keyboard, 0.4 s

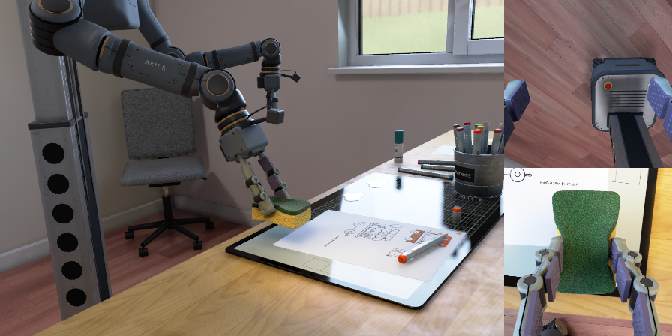R 24 273 840, 40 87 -29, -57 0 -82, 43. L 58 239 1657, 0 100 0, 9 0 -100, 106. Camera 1109, -1 24 97, 100 6 0

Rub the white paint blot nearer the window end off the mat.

R> d58 f2 w69 q2 x1
